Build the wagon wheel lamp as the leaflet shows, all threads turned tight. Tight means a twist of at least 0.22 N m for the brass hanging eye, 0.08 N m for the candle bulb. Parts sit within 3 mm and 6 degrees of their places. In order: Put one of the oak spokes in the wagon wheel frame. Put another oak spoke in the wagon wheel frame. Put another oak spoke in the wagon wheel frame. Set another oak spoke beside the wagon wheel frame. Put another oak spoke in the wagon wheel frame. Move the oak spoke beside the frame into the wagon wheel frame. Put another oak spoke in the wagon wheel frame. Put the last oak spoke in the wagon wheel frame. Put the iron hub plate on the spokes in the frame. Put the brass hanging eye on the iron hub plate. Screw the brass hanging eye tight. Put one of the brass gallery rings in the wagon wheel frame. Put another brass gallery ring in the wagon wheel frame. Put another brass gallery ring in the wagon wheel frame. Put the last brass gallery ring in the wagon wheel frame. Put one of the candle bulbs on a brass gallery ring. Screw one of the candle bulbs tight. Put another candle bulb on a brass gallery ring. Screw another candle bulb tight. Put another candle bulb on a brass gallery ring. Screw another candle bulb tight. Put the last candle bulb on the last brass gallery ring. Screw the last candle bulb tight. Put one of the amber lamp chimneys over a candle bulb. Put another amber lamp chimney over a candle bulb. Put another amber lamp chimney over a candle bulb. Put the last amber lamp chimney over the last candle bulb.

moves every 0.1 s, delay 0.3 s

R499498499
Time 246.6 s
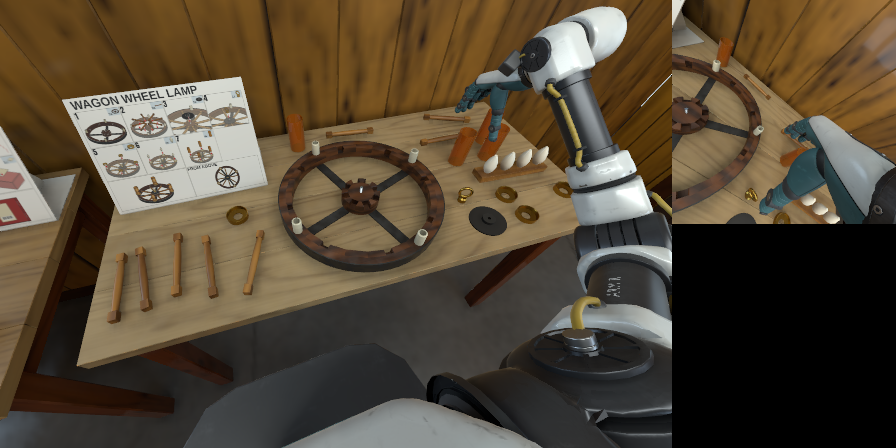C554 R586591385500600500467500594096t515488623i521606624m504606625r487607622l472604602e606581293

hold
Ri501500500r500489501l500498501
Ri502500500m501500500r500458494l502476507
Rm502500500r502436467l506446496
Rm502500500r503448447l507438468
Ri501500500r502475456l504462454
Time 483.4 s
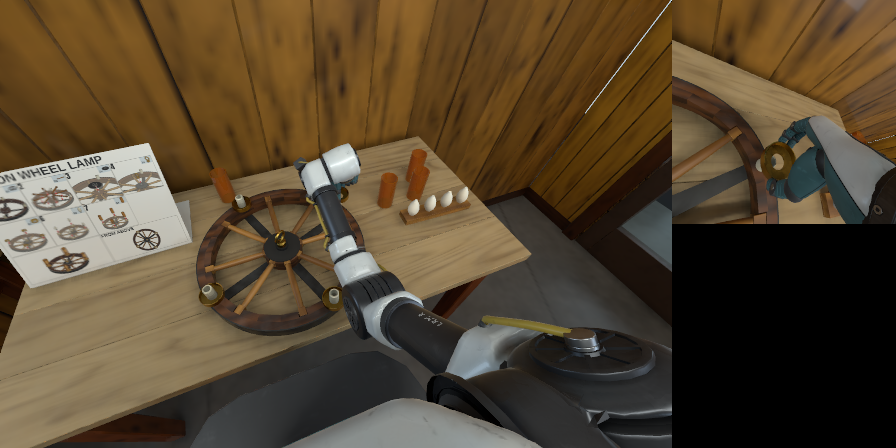C552 R508651394500600499511501599053t515512624i524580626m506580625r490543556l478542551e522617293

hold
R500499499500500501500
R500501499500500502500
R501502499500500503500
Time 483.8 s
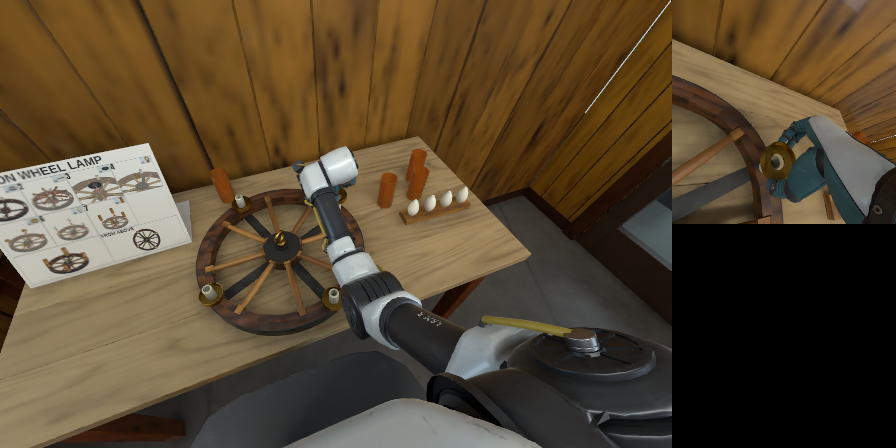C552 R507651394500600500511500599053t515512624i524580626m506580625r490543556l478542551e522617293

R501503499
R500503499
R499504498
R499504498
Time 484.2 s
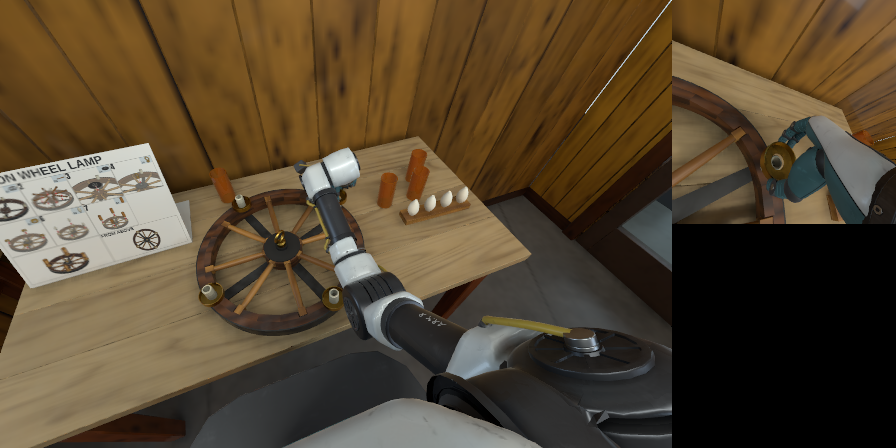C552 R508652394497600499511501599053t515512624i524580626m506580625r490543556l478542551e523617293

R499504499
R500504499
R500504499
R500504499
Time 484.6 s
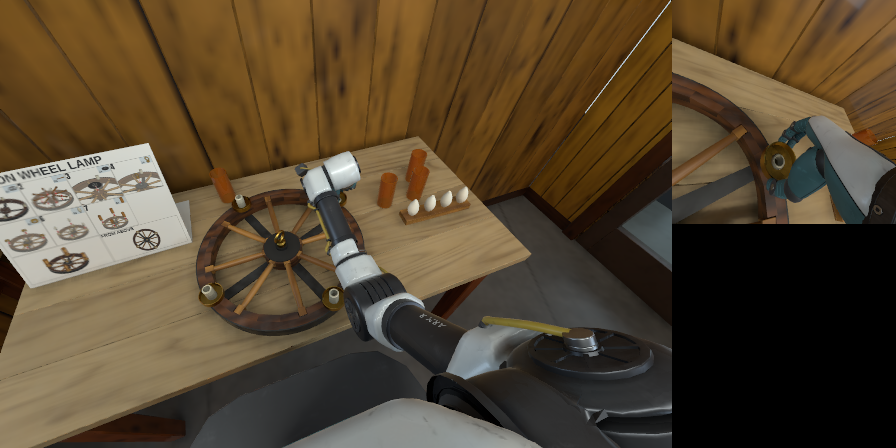C552 R507655394497600499511501599053t515512624i524580626m506580625r490543556l478542551e523618292

R499504499
R499504499
R499504499
R499504498
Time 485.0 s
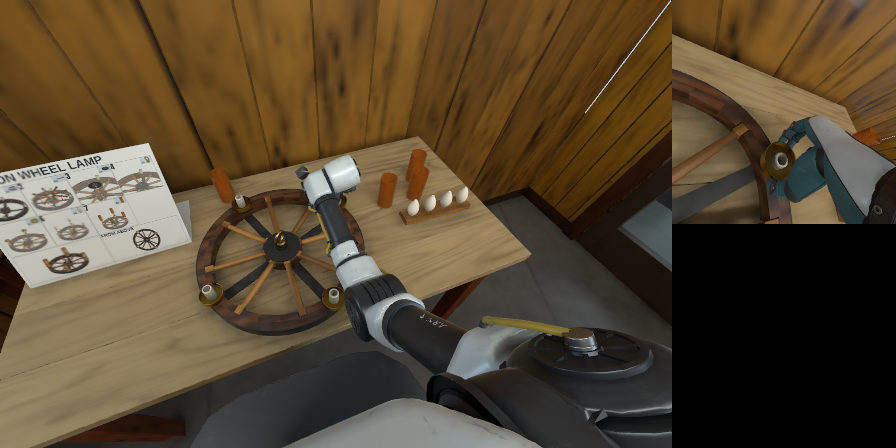C552 R508658394497600499511501599053t515512624i524580626m506580625r490543556l478542551e523618292

R500504498
R500504499
R500504499
R499504499
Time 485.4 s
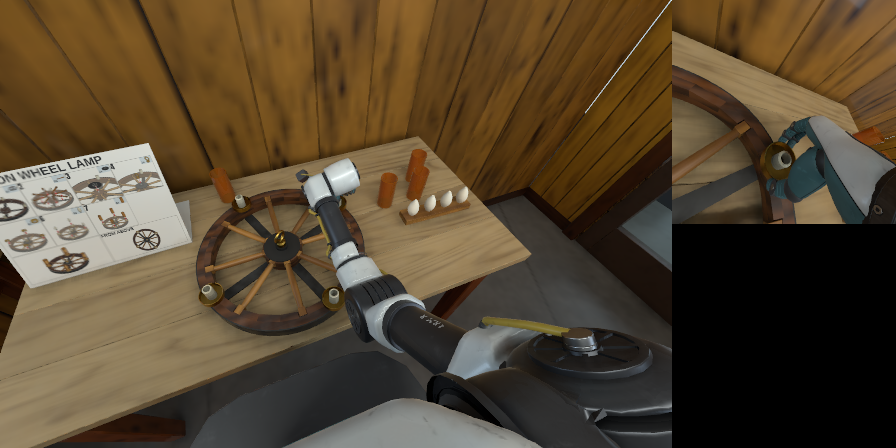C552 R507660394497600499511501599053t515512624i524580626m506580625r490543556l478542551e524618292

R499504499
R499504499
hold
hold
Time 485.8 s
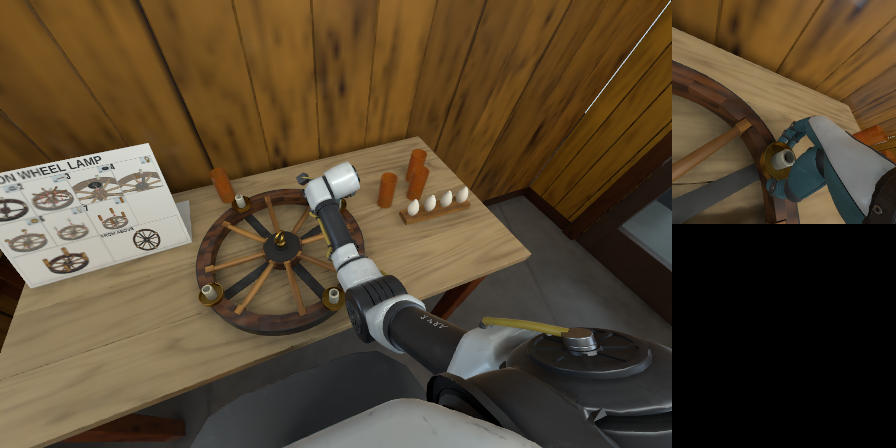C552 R508662394497600499511501599053t515512624i524580626m506580625r490543556l478542551e524618292

Ri499492499
Rt500507500i499496500m500497500
Rt500499500i500501500m500501500
Rt500498500i500503500m500502500
Rt500496500i500505500m500504500
Rt500493500i500509500m500508500r500498502l500499502
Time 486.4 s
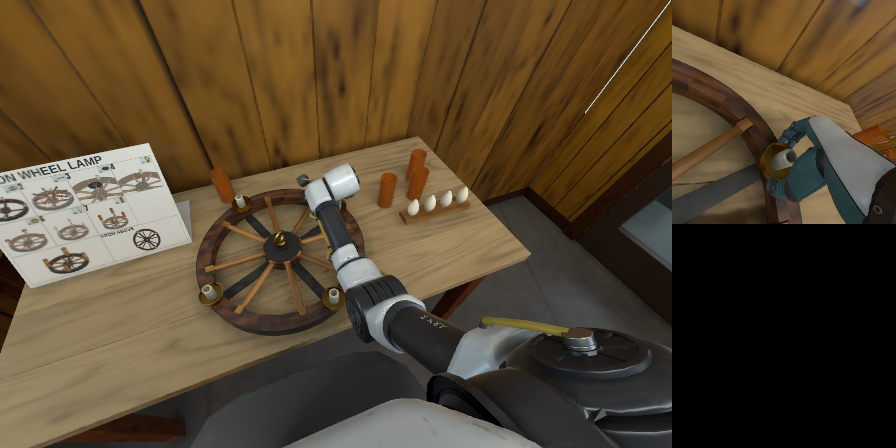C552 R507663394497600500511501599054t515511625i524580626m506580625r490543556l478542551e524618292

Rt500495500i500507500r500499504l500499503
Rm500504500r500498507l501497504
Rl501499505
R499497499t500501500r500500504
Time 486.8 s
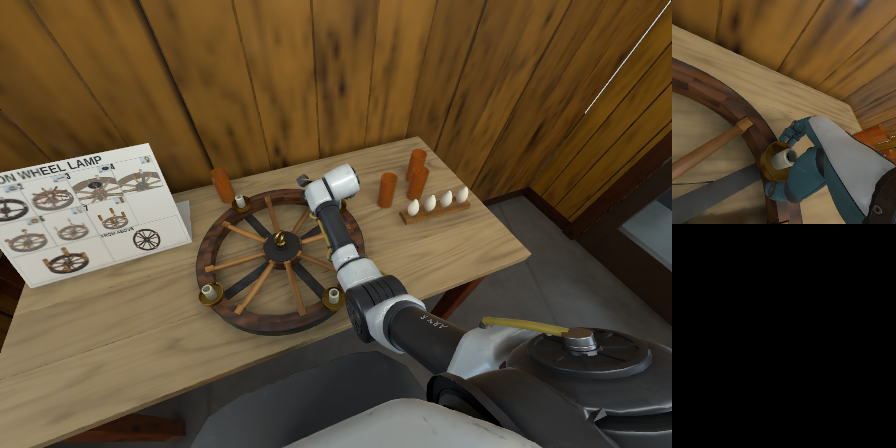C552 R507663394497600499511501599066t515505625i524587626m506587625r490542557l478541552e524618292

R499496499i500499500r500500502l501500503
R499487499r500500502l500500502
R500475499501499500500l500500502
R506463497501497499500r500500502
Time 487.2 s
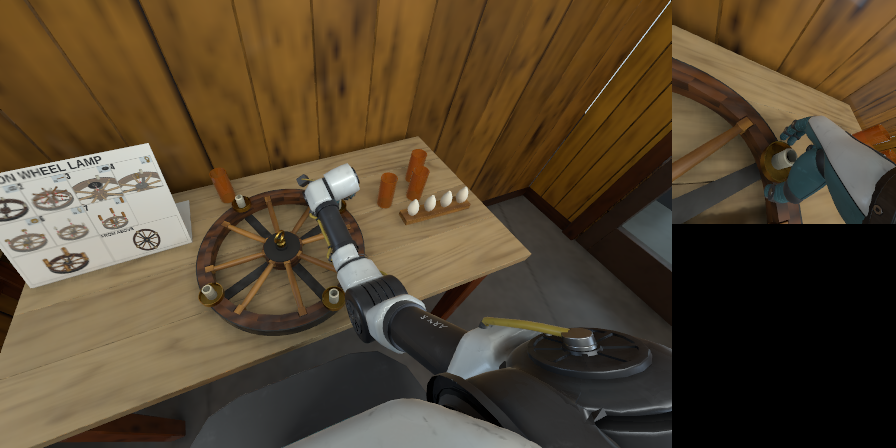C552 R507663394497600499511501599069t515505625i524589626m506589625r490541563l478539557e524618292

R517458493500495499500r500499501
R533464489500493499500
R546478485500492500500
R555491483500491500500
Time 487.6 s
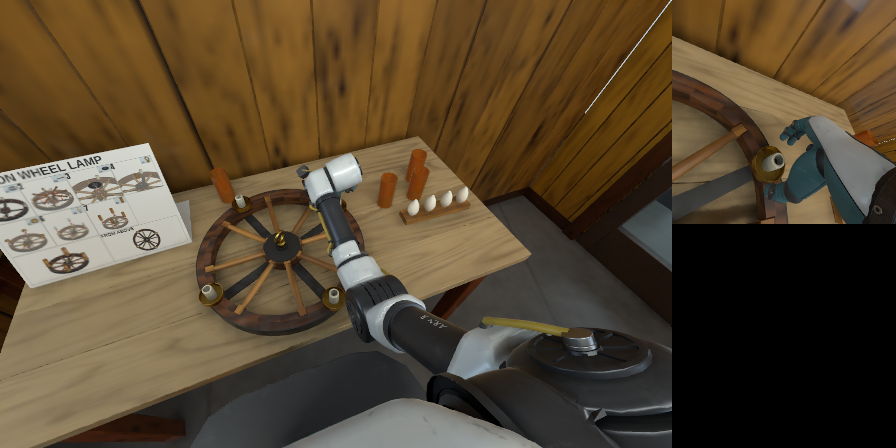C552 R511651393497600500507500600069t515505625i524588626m506589625r490541566l478539559e525619292

R558496483500491500500
R558497485500490499500
R558498489499490499500
R559498495500490499500
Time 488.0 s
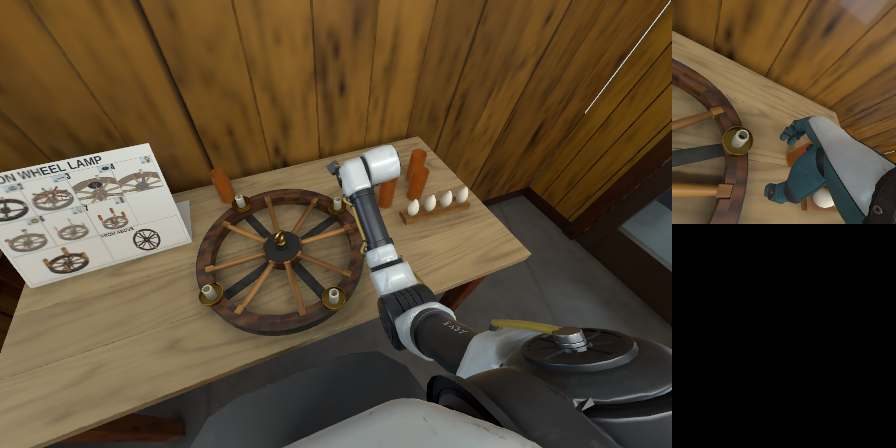C552 R531646387498600500496500600069t515505625i524588626m506589625r490540566l478539559e545624289

R560498501500490500500
R559498508500490500500
R557498514500490500500
R555498519500491500500
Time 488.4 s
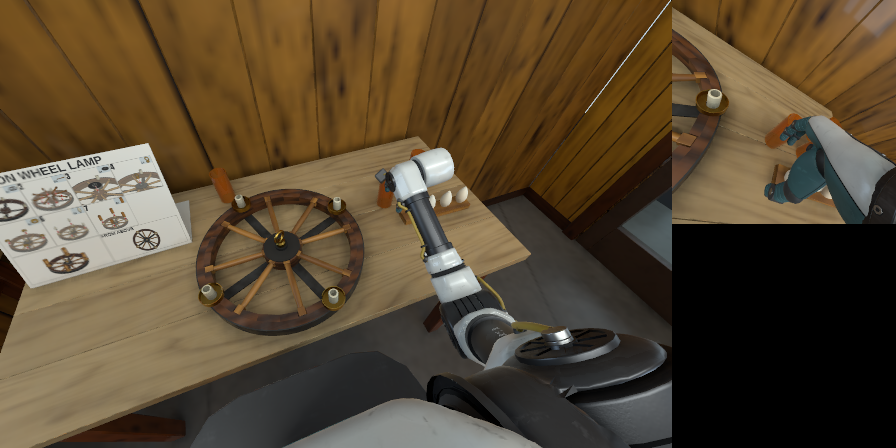C552 R555646385499600500481500598069t515505625i524588626m506589625r490540566l478539559e573620286

R554498523501491499500
R553499525501492499500
R551501524501493499500
R541505519501494500500
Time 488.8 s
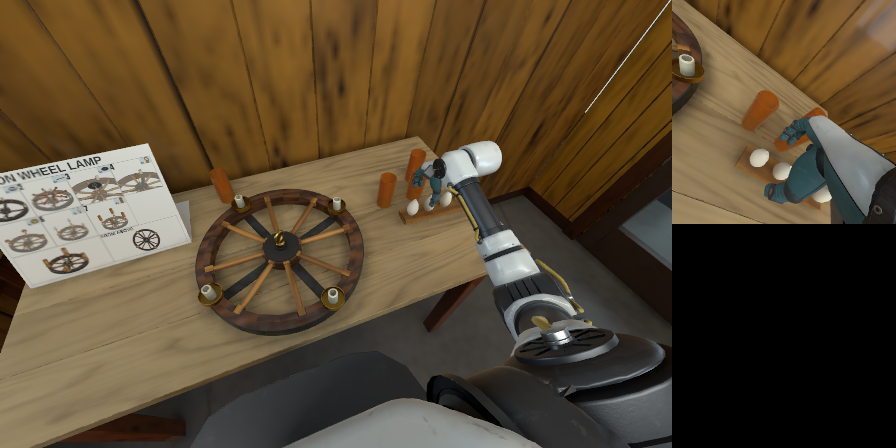C552 R577646392499600499468500595069t515505625i524588626m506589625r490540566l478539559e587608291

R527511512500496500500
R514511506500498499500
hold
hold
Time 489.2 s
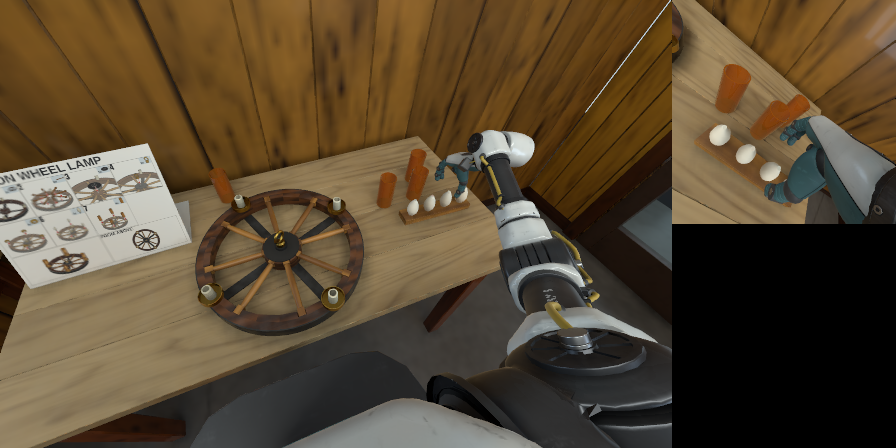C552 R593648400499600500461500592069t515505625i524588626m506589625r490540566l478539559e587601299

hold
hold
hold
Ri500501500m500499500
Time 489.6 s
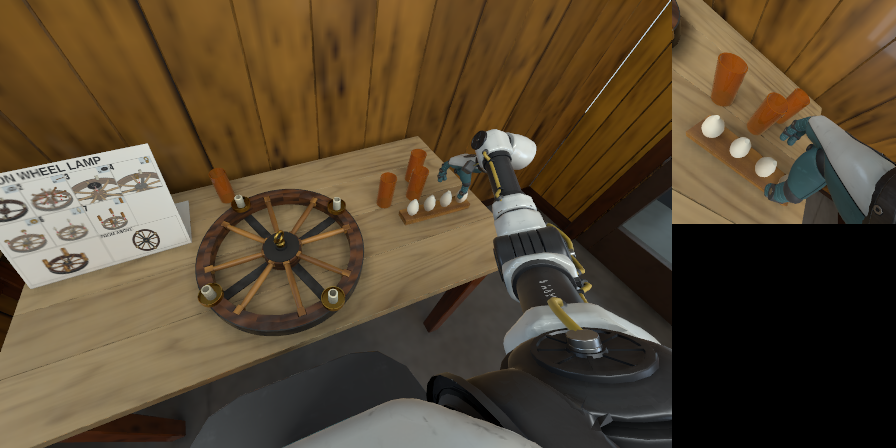C552 R596650401500600500460500592069t515505625i524588626m506589625r490540566l478539559e584598303

Rt500511500i500490500m500489500
hold
Ri500491500m500495500
Rt500503500m500497500
Ri500498500m500498500
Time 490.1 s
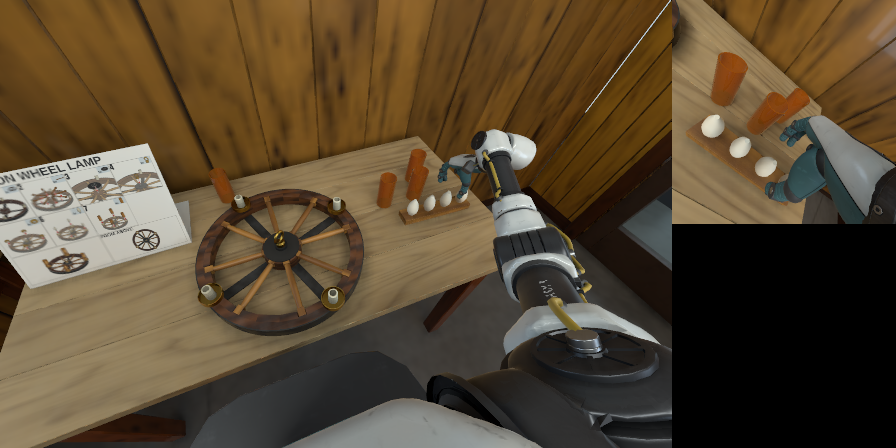C552 R596650401500600500460500592053t515512625i524581626m506581625r490540566l478539559e584598303

Rt500505499i499496499m500494499r500500499l501500499
R499504498t500503499i500498499m500499499r501500500l501500500
R499514498t500499500i500501500m500501500r500500501
R499523498r500500501
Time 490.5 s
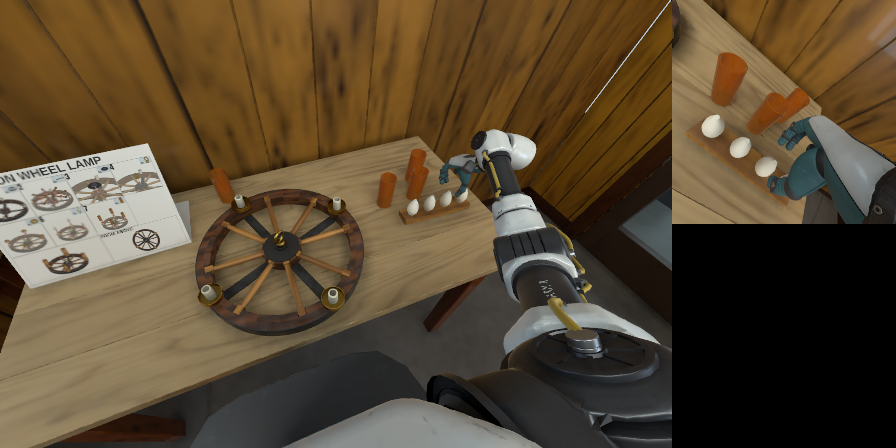C552 R596650401500600500460500592046t515516625i524577626m506577625r490540565l478539559e584598303

R500526499
R499523499t500499500
R499518498
R498511497
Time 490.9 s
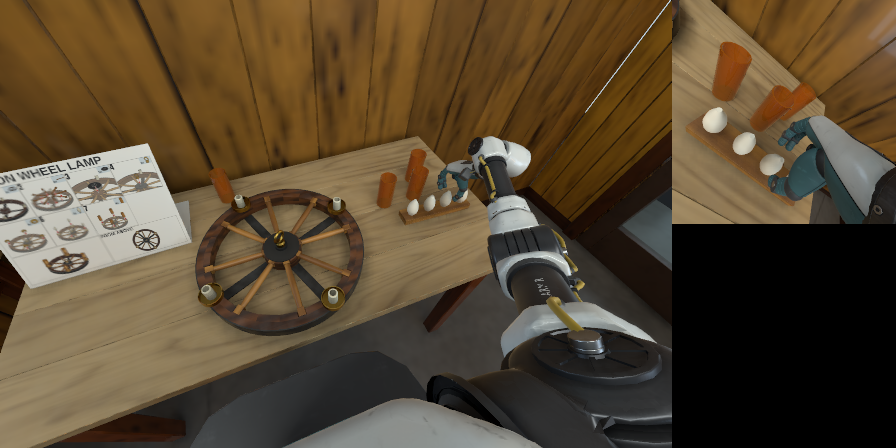C552 R596659401500600499460500592047t515516624i524578626m506578625r490540566l479539559e581598306

R499504497
hold
hold
hold
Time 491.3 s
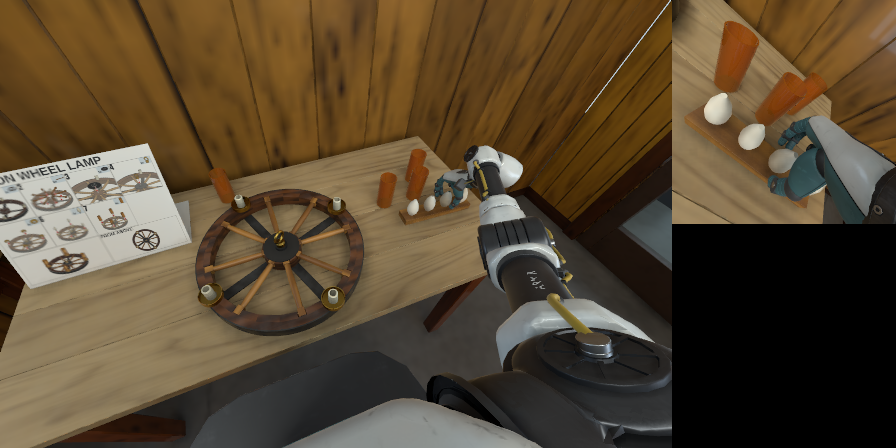C552 R596665401500600500460500592047t515515624i524578626m506578625r490540566l479539559e578596308

hold
hold
R499497497
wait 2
R499497497
hold
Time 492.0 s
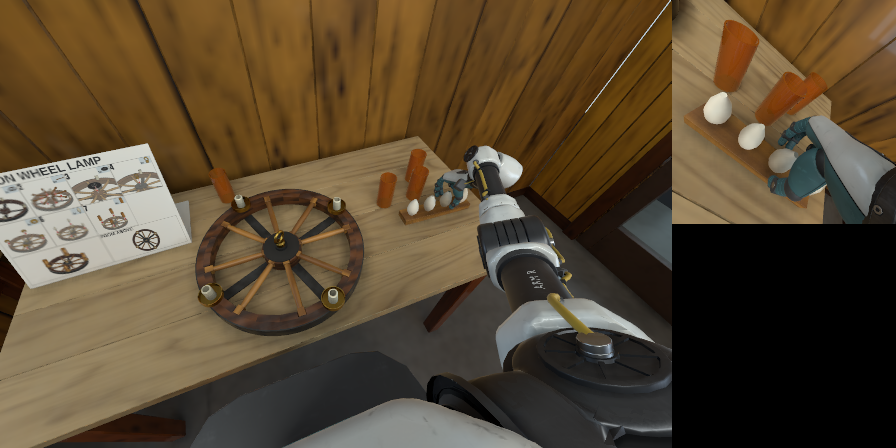C552 R596665401500600500460500592047t515515624i524578626m506578625r490540566l479539559e578596308

Rt500501500i500498500m500499500
Rt500505500i500494500m500495500
hold
Rt500505500i500494500m500495500
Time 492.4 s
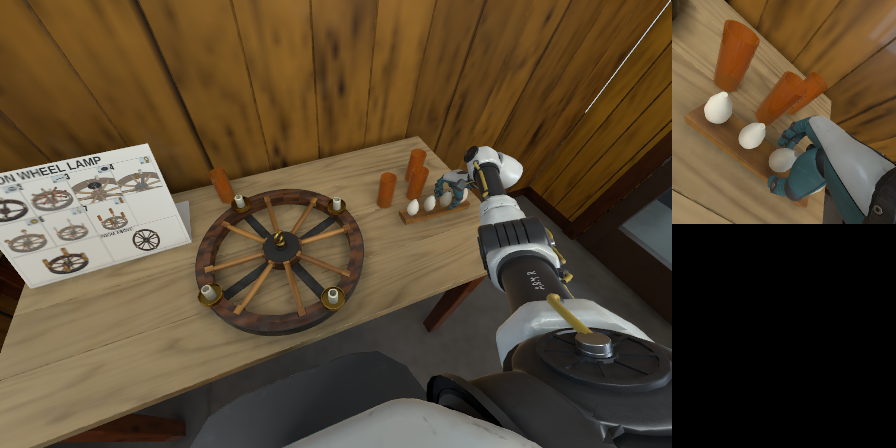C552 R596665401500600500460500592047t515515624i524578626m506578625r490540566l479539559e578597308

Rt500504500i500494500m500495500
Rt500504500i500494500m500495500
Rt500504500i500494500m500495500
Rt500504500i500494500m500495500
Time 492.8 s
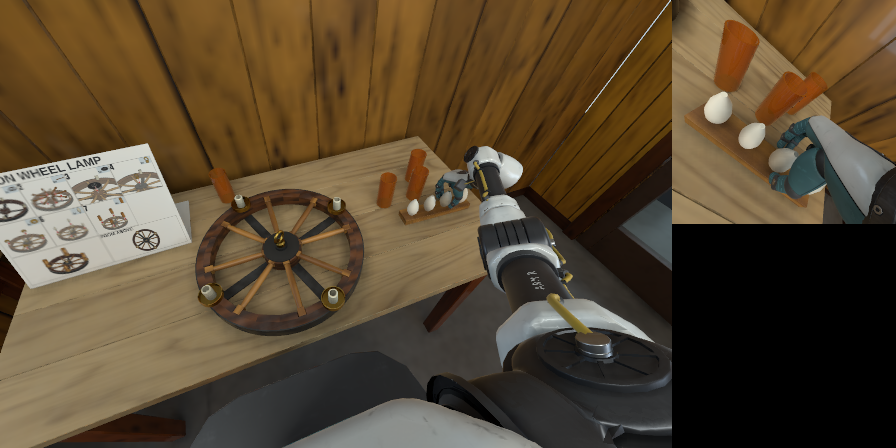C552 R596665401500600500460500592036t515521624i524571626m506572625r490540566l479539559e578597308

Rt500499500i500499499m500495500
Rm500498500
Rt501507499i499495499
Rt501513498i499493499m500499499r500500497l500500498
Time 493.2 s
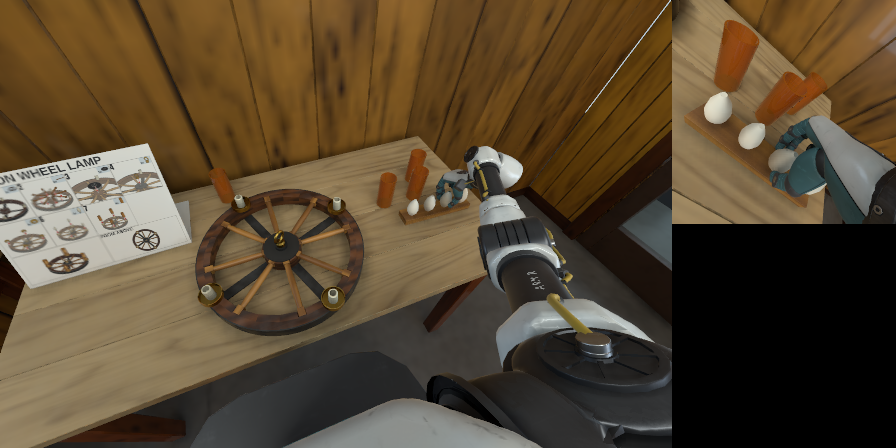C552 R596665401500600500460500592029t515522625i524566626m506566625r490540566l479539559e578597308

R499497497t501512498m500498499
R499489497t501510498r500500497l501500497
R499476497r500500497
R498463497500494500500i499493498m500497498r500500497l501501498
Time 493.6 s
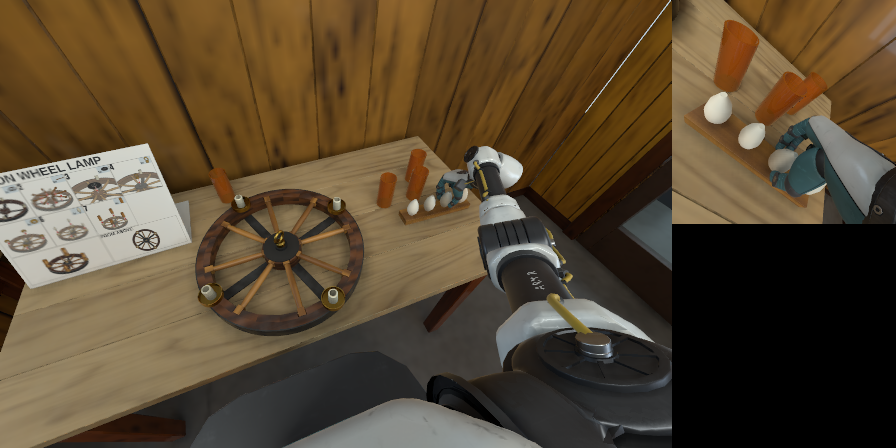C552 R596665401500600500460500592028t515523625i524566626m506566625r490540565l479539558e578597308

R495454497500486500500r500500497l500500498
R485454494500478500500r500500497l500500498
R470461490500473500500t501511497i499493498m500496499l500500498
R460470487500470501500t501513497i499492498r500501497l500501498
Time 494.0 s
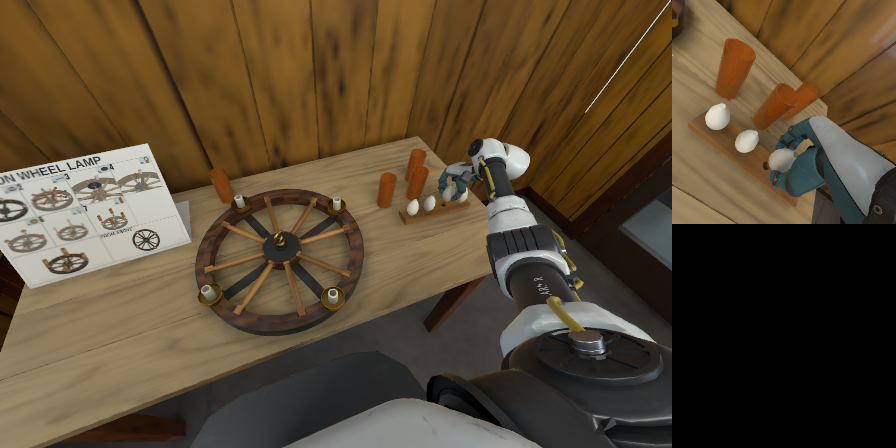C552 R595653401500600500453500588027t515523625i524566626m506566625r490540561l479540555e583597305

R456476486500468501500l500501498
R455481486500469500500l500501498
R456483486499472500500r500501499
R460484487499478500500
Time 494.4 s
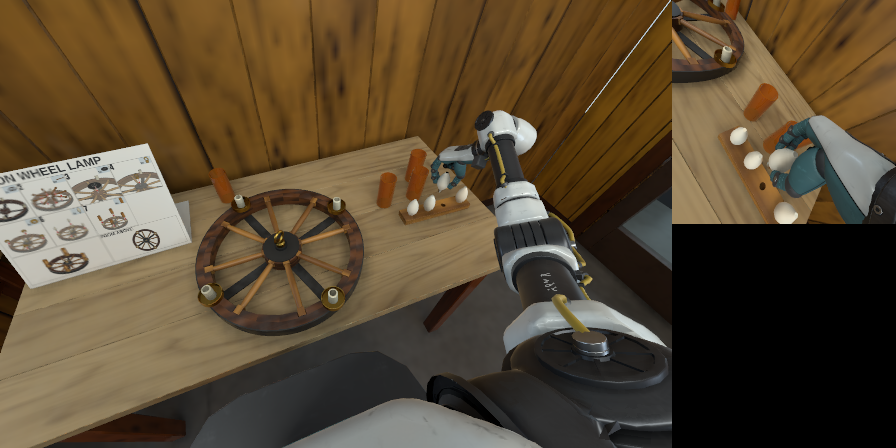C552 R584641398500600500426500567027t514524624i524565626m507566625r490540558l479540553e584595306

R468487489499484501500
R480491492500491501500t502512498r499501499l500501499
R491495496
R498498498500499500500
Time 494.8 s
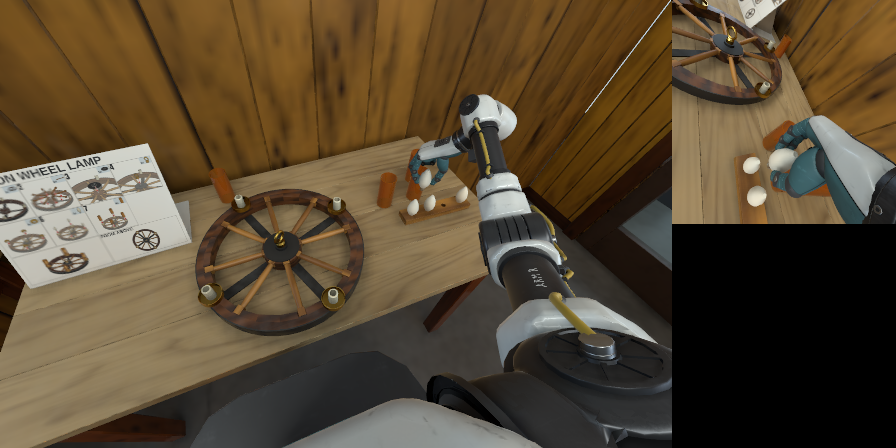C552 R567635393501600500406501535027t514524624i525565626m507566625r490541557l478541551e577596309

hold
hold
hold
R499498498
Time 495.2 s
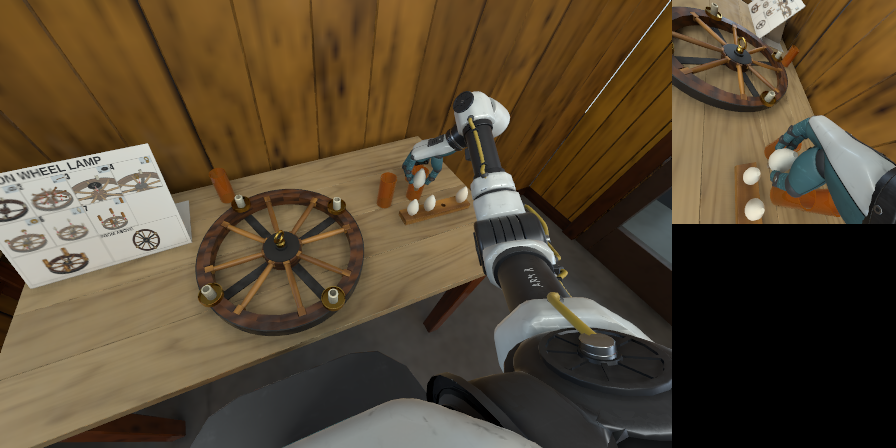C552 R565634392500600500405500532027t514524624i525565626m507566625r490542556l478542551e576596310

Rt503513497r500501500
R499499499
hold
hold
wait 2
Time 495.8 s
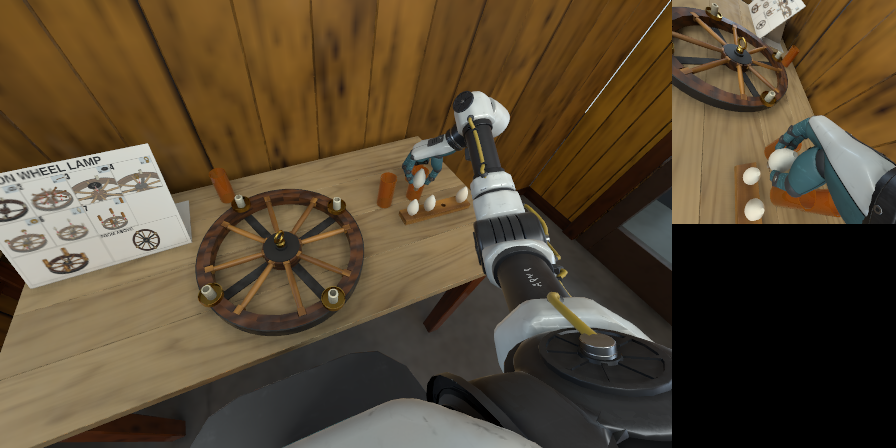C552 R565634392500600500405500532027t515524624i525566626m507566625r490543556l478542550e576596310

B499504498
B497511495
B495519492
B493527489
B491533485
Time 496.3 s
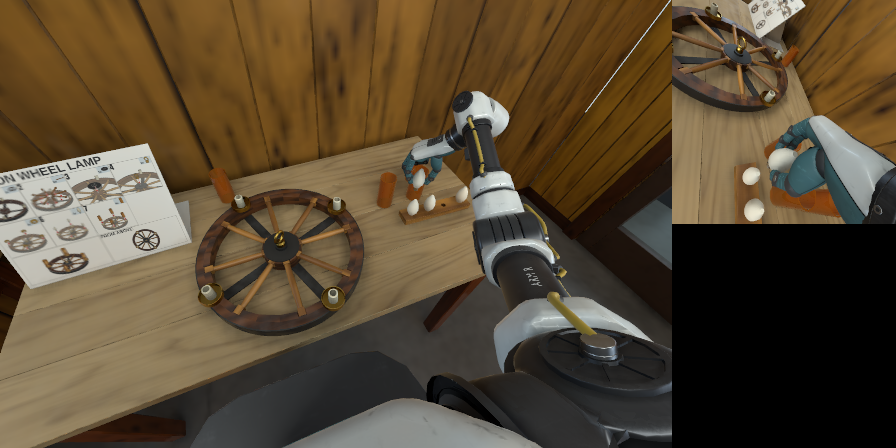C552 R564635392500600500405500532027t516524624i525566626m507566625r490543556l478542550e575596308

B489539483
R500498498 B488545480
B487549478
B486554476
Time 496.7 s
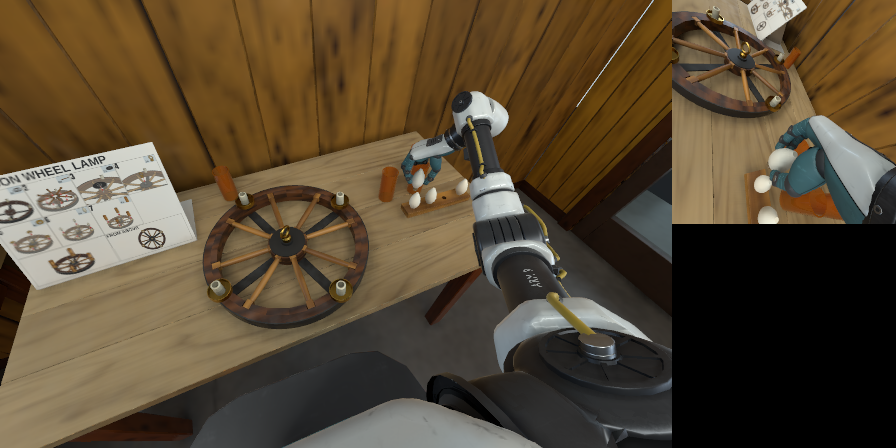C552 R564634392501600500405501532027t516524624i525566626m507566625r490543556l478542550e576596309

B485557476
B485559475
B484561473
B484561473
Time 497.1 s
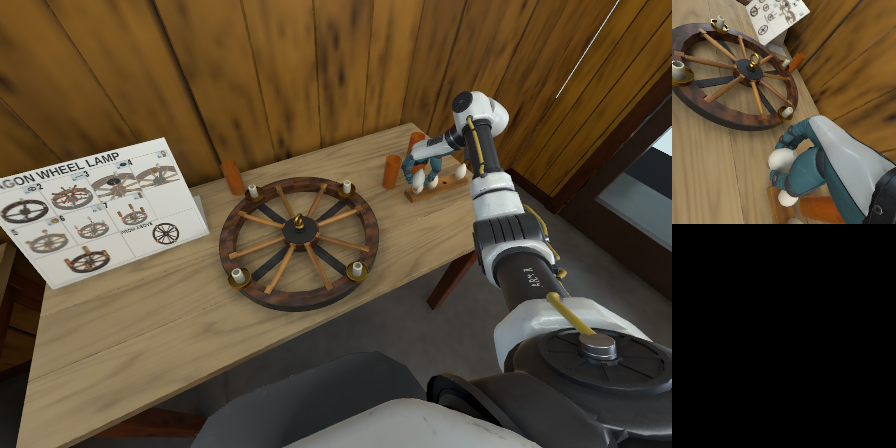C552 R564634392500600500405500532027t516524624i525566626m507566625r490543556l478542550e574596307

B484560474
B484560474
Rt501512498 B485558474
B486554476
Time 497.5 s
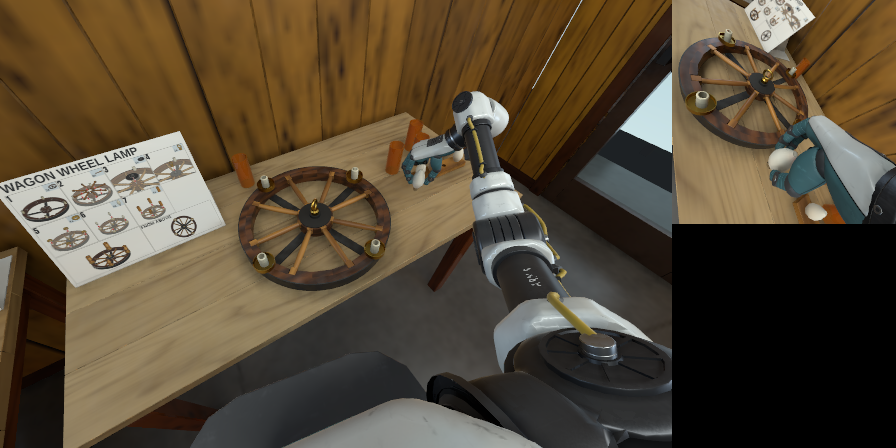C552 R564634392500600500405500532027t516524624i525566626m507566625r490543556l478542550e576596310

B487550478
B488545481
B490539483
B491534485
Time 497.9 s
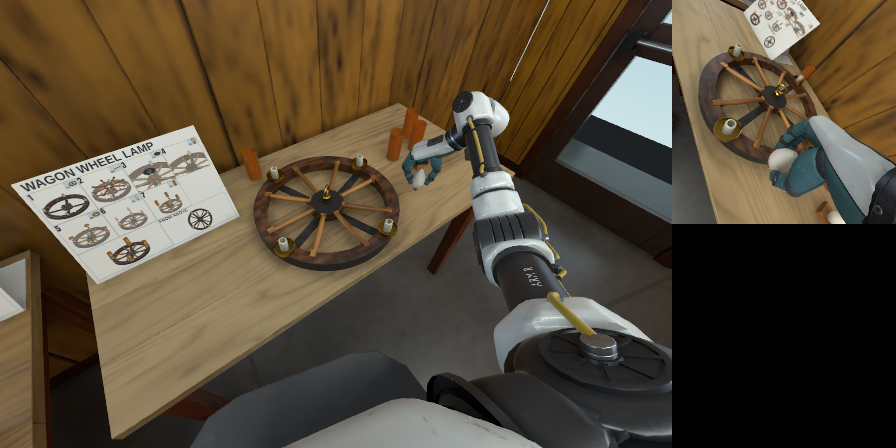C552 R565634392500600500405500532027t515524625i525566626m507566625r490543556l478542550e575596308

B493527488
B495520491
B496512494
hold
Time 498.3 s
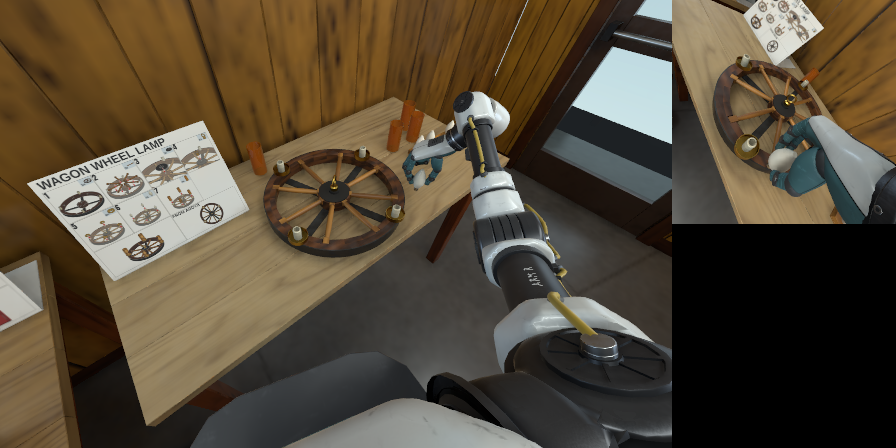C552 R565634392500600500405500532027t515524625i525566626m507566625r490543556l478542550e576595309

hold
hold
hold
hold
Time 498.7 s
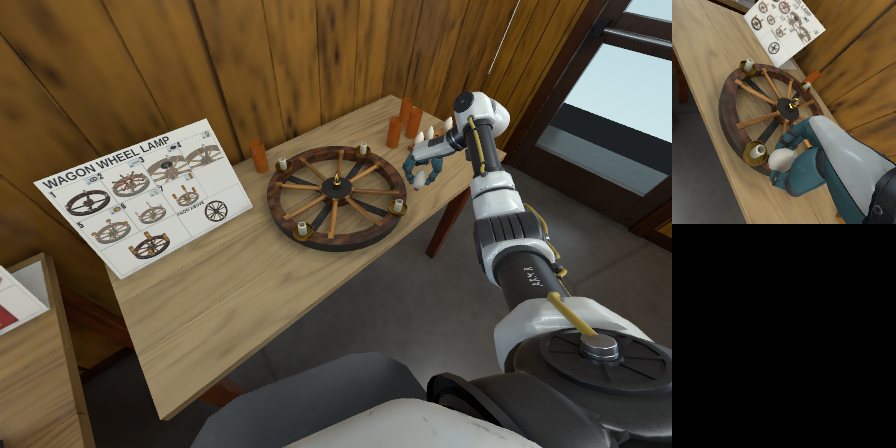C552 R566634393500600500405500532027t515524625i525566626m507566625r490543556l478542550e577595311

hold
hold
hold
hold
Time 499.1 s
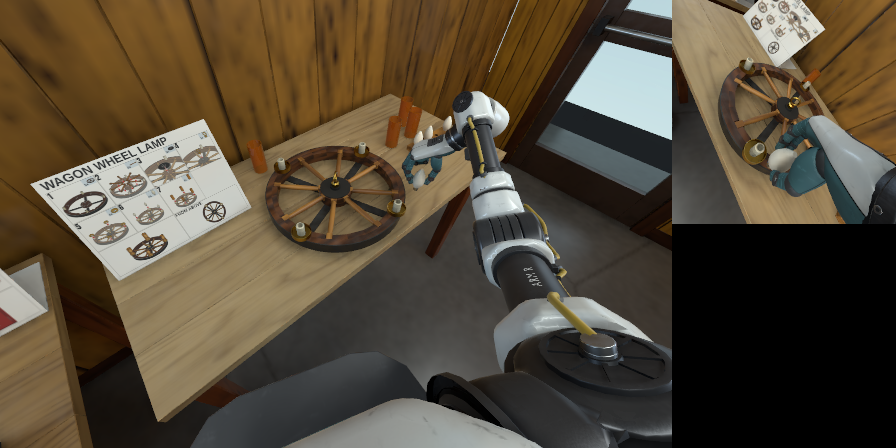C552 R564634392500600500405500532027t515524625i525566626m507566625r490543556l478542550e576596309

R492504498500495500500
R485511497500489500500
R480515497500485500500
R480514497500484500500
